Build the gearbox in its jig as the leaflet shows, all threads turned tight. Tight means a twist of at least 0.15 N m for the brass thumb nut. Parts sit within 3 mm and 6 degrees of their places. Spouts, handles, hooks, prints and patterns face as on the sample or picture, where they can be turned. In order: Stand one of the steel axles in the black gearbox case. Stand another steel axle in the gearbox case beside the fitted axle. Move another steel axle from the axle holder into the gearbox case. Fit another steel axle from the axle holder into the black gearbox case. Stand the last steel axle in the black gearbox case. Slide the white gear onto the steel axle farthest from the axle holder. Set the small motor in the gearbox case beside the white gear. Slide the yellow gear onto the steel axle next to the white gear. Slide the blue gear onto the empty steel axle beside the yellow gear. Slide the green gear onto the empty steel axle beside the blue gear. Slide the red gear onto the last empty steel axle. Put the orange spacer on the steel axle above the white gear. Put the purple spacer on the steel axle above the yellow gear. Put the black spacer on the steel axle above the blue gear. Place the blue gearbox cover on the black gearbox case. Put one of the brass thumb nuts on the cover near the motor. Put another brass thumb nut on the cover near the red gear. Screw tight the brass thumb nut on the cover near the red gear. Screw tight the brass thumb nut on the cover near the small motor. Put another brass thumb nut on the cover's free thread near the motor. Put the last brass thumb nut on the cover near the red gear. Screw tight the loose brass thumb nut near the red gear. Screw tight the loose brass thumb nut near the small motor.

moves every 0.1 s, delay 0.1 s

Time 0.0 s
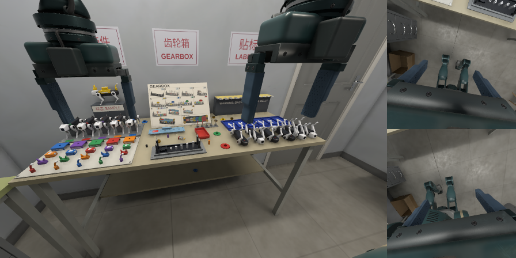C528 R535522300500600500598500520110e602494276 L451529311500600499598501520110e404487254 E489528

hold
R500498500 L500498500
R500493500e500493500 L500493500e500493500
R500487500e500486500 L500487500e500486500
R500481500e500481500 L500481500e500481500
R500477500e499479500 L500476500e501479500
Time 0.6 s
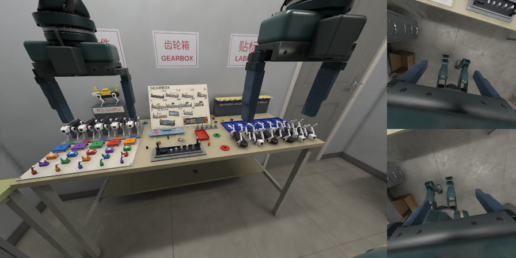C528 R535522300500600500598500520110e601495276 L451528311500600499598500520110e404488254 E489528

R500475500e499478500 L500475500e501478500
R500476500e499478500 L500476500e501479500
R500480500e500480500 L500480500e500480500
R500481500e500481500 L500481500e500480500
R500480500e500480500 L500480500e500480500
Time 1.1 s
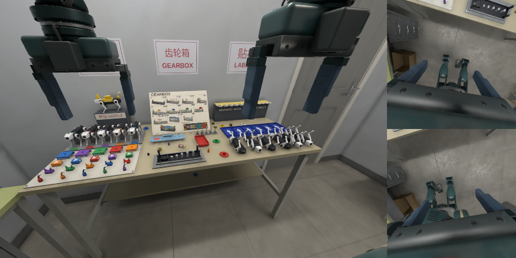C528 R535521300500600500598500520110e601494276 L451527311500600499598500520110e405488254 E489528

R500480500e500480500 L500480500e500480500
R500480500e500480500 L500481500e500480500
R500481500e500480500 L500481500e500480500
R500481500e500480500 L500480500e500480500
R500481500e500480500 L500481500e499480500
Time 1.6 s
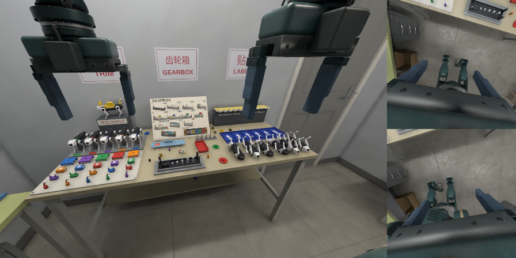C528 R535521300500600500598500520110e601493276 L451527311500600499598500520110e405487254 E489528

R500479500e500480500 L500480500e500480500
R500481500e500481500 L500481500e500481500
R500486500e501482501 L500485500e499482500
R500493500e502488501 L500492500e498487500
L500498500
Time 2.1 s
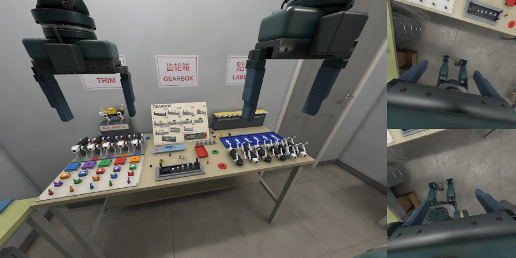C528 R535522300500600500598500520110e601494276 L451528311500600499598500520110e405488254 E489528

hold
hold
hold
R500499500 E501502
E504517
E510539
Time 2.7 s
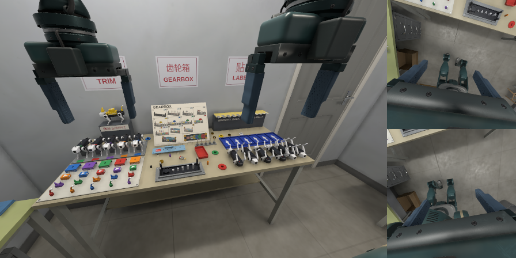C528 R535522300500600500598500520110e602494276 L451529311500600499598500520110e404487254 E489528

E514556
E513552
hold
hold
hold
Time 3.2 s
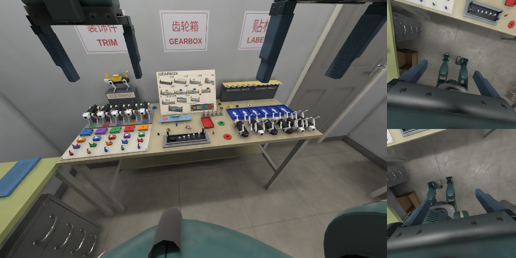C541 R539517299500600500599500515110e604489272 L456524315500600499599500515110e406482261 E492541

hold
hold
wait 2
B502500500
B509499500
B519498500
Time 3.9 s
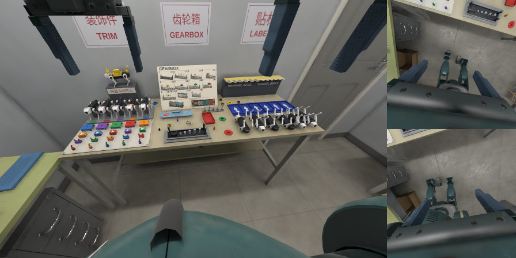C542 R540517299500600501599500514110e604488271 L457523316500600499599500514110e406481262 E492542

B529496500
B539495499
B547494499
B554494499
B560493500
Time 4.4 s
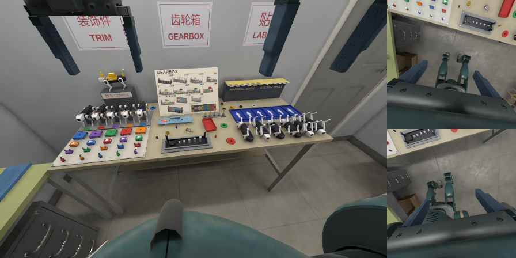C542 R540517299500600501599500514110e604488269 L457523316500600499599500514110e406481259 E492542

B564492500
B566492499
B566492499
B565492499
B563492499
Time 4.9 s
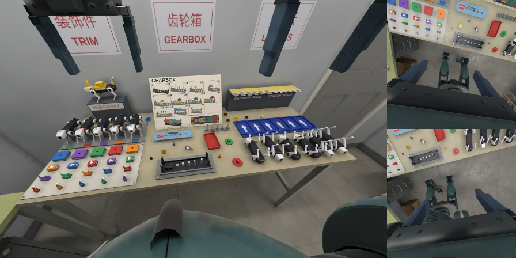C542 R540517299500600500599500514110e604488268 L457523316500600499599500514110e406481258 E492542

B559493499
B553494500
B545495500
B537495500
B527496500
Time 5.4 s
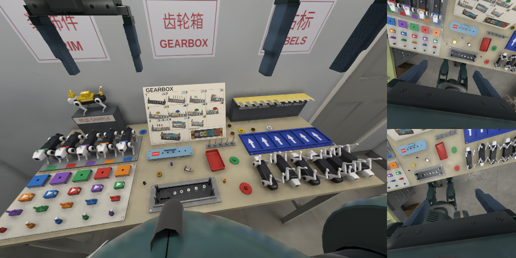C542 R540517299500600500599500514110e604488271 L457523316500600499599500514110e406481261 E492542

B518498500
R500499498
hold
hold
hold
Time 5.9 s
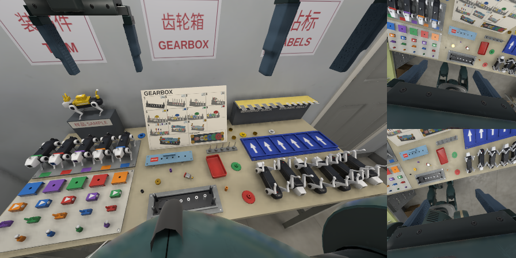C542 R540517299500600500599500514110e604488272 L457523316500600499599500514110e406481262 E492542

hold
hold
hold
hold
hold
R496504512500502500460
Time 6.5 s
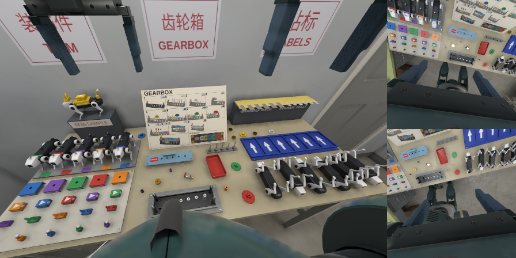C542 R540517299500600500599500514110e604488271 L457523316500600499599500514110e406481262 E492542

R491510525500505500460
R486523536500508500460e486499518
R484535542500511500460e485501521
R485544542500512500460e485505524
R486548539500513500460e485507524
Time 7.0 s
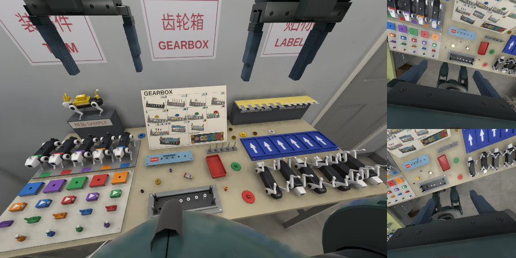C542 R534526314500600500600500503080e599488279 L457523316500600499599500514110e406481262 E492542

R486550537501513500460e485509525
R487551535501513500460e484511525
R488554533501513500466e483513525
R488555532501513501500e482515525
R489555530500513501500e481517526
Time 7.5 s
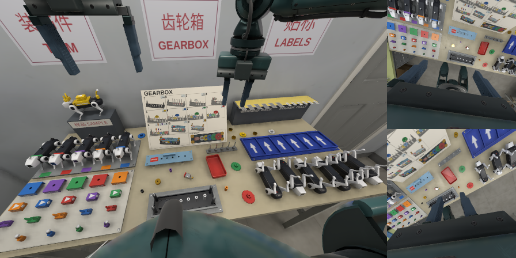C542 R527553333501600500598499478035e590493293 L457523316500600499599500514110e406481262 E492542

R490556528500513500500e483525527
R490558526501512500500e486532527
R491560523501512501500
R492560520501512501500e487536523
R494560516501512500500e488538520
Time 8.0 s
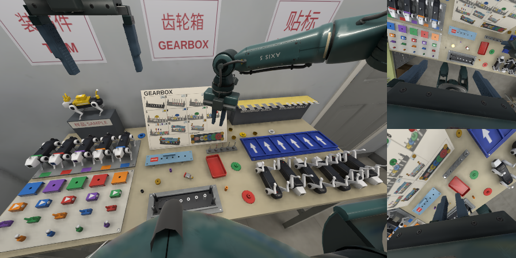C542 R521584348500600499590500456019e580507307 L457523316500600499599500514110e406481262 E492542

R496557512501511500500e488533515
R497550508501509500500e491530511
R498536504500506500500e496528508
R500523502500504500500e500520504
R500511501e501508501
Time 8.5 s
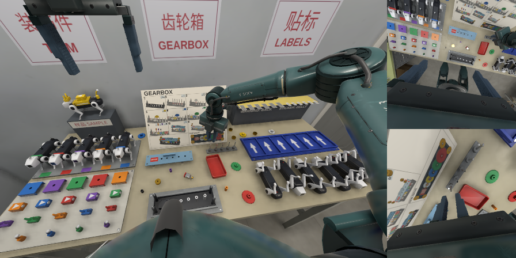C542 R519612354500600500581499441019e575526315 L457523316500600499599500514110e406481262 E492542

hold
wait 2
R500500500
hold
hold
R501510501
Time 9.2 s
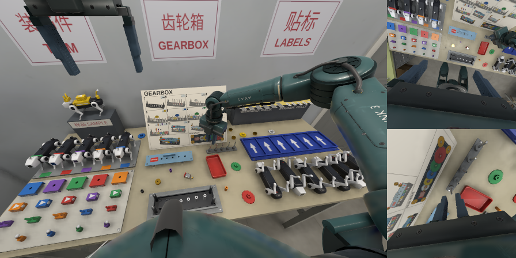C542 R519615354500600500580500440019e575528316 L457523316500600499599500514110e406482262 E492542

R502519501
R502521501
R501517501
R500510500
hold
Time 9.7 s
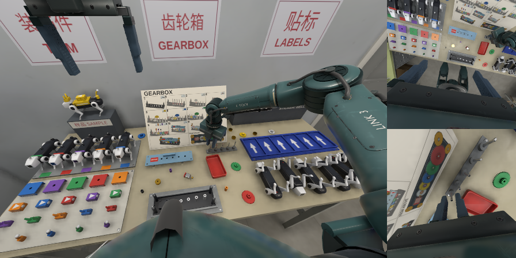C542 R520623355500600500580500440019e573533317 L457523316500600499599500514110e406482262 E492542

hold
R500500500500500501480
hold
R500500500500500500500
hold
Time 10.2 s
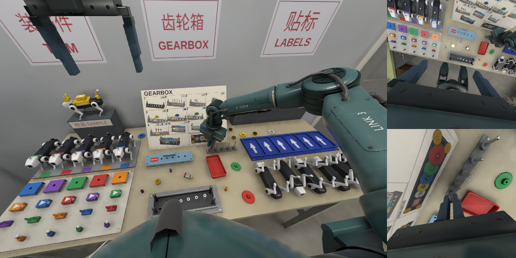C542 R520624355500600500580500440004e574533317 L457523316500600499599500514110e406481262 E492542

hold
hold
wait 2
R499489500
R498480498
R494477490500498500500
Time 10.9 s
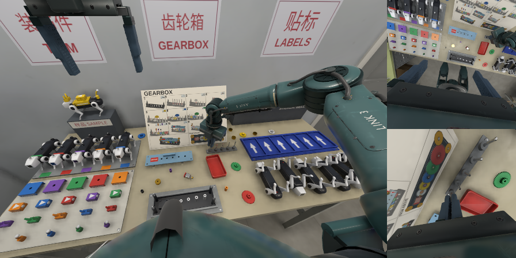C542 R519619355500600500580500440004e574531316 L457523316500600499599500514110e406481262 E492542

R488481480500497500500
R479486467500496500500e495483498
R471490456500494500500e489482499
R467494449500493500500
R466496447500494500500
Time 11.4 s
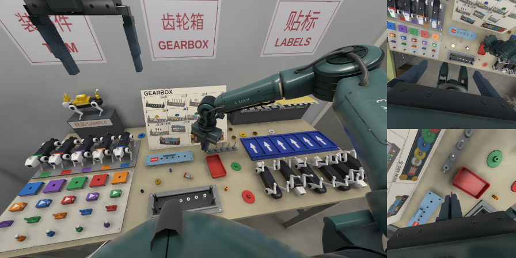C542 R507612335500600501585501448004e571522315 L457523316500600499599500514110e406481262 E492542

R466499447499494500500
R465500448499494501500
R466502448499494501500e464495501
R467503448500494500500
R470505453500495500500
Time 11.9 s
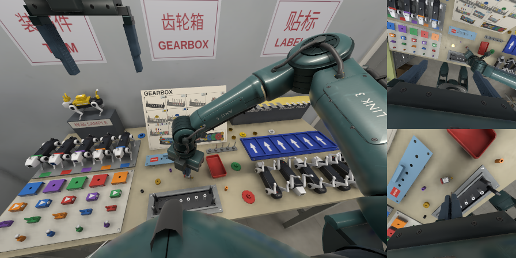C542 R491613309500600500590500457004e557519316 L457523316500600499599501514110e406481262 E492542

R474508461499495501500
R483510473
R490509484500498500500
R496506493
hold
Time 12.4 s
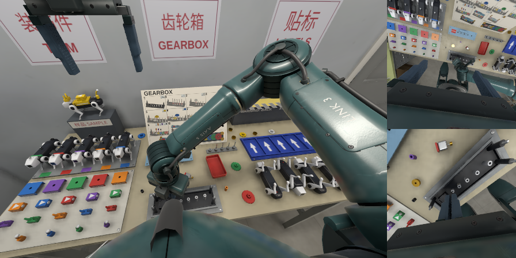C542 R481617293500600500593500463004e541521315 L457523316500600499599500514110e406481262 E492542

hold
hold
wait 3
R500501500
R501503499
R501505498
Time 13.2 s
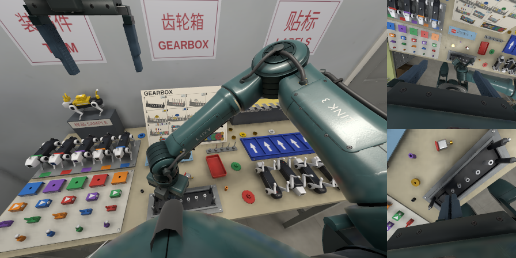C542 R481617293500600500593500463004e540522315 L457523316500600499599500514110e406481262 E492542

R501505497
R501506498
R501506500
R500506501
R500506500
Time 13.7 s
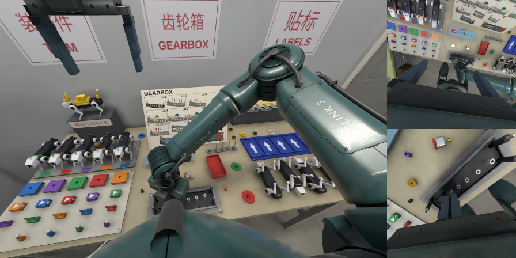C542 R481620292500600500593500463004e539523316 L457523316500600499599500514110e406481262 E492542

R500506500
R500507500
R500507500
R500506500
hold
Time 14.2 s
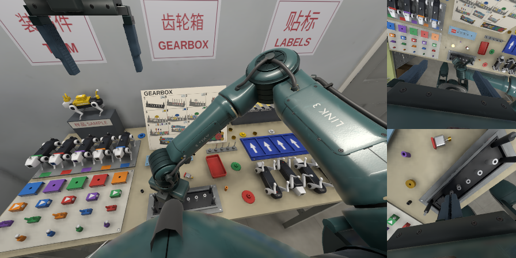C542 R481622292500600500593500463004e538525316 L457523316500600499599500514110e406481262 E492542

hold
hold
R500504500
R500506500
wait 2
R500503500
R500501500500500500510
R500500500
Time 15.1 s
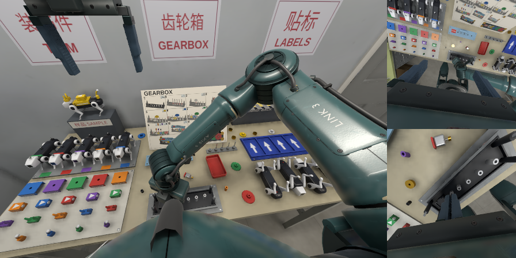C542 R481623292500600500593500462008e538525316 L457523316500600499599500514110e406481262 E492542

hold
hold
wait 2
R500488500500500501506
R501477501
R507475509500502500500
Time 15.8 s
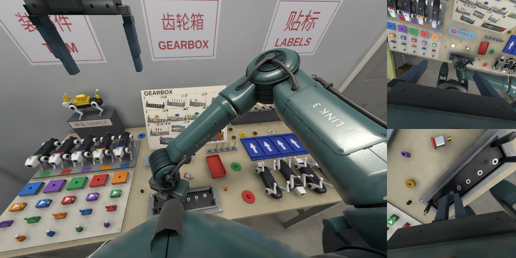C542 R481621292499600500593501463014e539524316 L457523316500600499599500514110e406481262 E492542

R514480519500503499500e524484500
R525485534500504500500e535487500
R535489547500506500500
R539493552500507500500
R540497553500506499500
